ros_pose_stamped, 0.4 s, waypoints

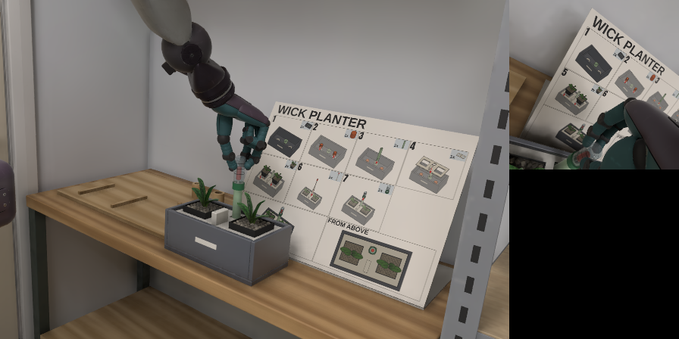R 506 -237 179, 6 -3 -100, 86 -50 7, 11, tips 15 33 124, 23 58 125, 6 59 125, -10 43 56, -22 42 51. Base. Camera -313 -588 410, 90 35 -26, 38 -92 7
pose: {position: {x: 0.5057, y: -0.2366, z: 0.1788}, orientation: {x: 0.866, y: 0.499, z: 0.019, w: 0.028}}
gripper: {position: 0.0107}
thumb: {thumb_x: 0.0150, thumb_y: 0.0328, thumb_z: 0.1241}
index: {index_x: 0.0234, index_y: 0.0582, index_z: 0.1253}
middle: {middle_x: 0.0060, middle_y: 0.0588, middle_z: 0.1251}
ring: {ring_x: -0.0105, ring_y: 0.0433, ring_z: 0.0556}
little: {little_x: -0.0221, little_y: 0.0419, little_z: 0.0507}
base: {forward: 0.0000, left: 0.0000, turn_left: 0.000}

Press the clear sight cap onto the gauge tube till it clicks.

pose: {position: {x: 0.5060, y: -0.2359, z: 0.1772}, orientation: {x: 0.866, y: 0.499, z: 0.019, w: 0.028}}
gripper: {position: 0.0261}
thumb: {thumb_x: 0.0148, thumb_y: 0.0242, thumb_z: 0.1245}
index: {index_x: 0.0236, index_y: 0.0684, index_z: 0.1257}
middle: {middle_x: 0.0060, middle_y: 0.0680, middle_z: 0.1255}
ring: {ring_x: -0.0104, ring_y: 0.0423, ring_z: 0.0566}
little: {little_x: -0.0214, little_y: 0.0410, little_z: 0.0513}
base: {forward: -0.0001, left: -0.0001, turn_left: 0.000}
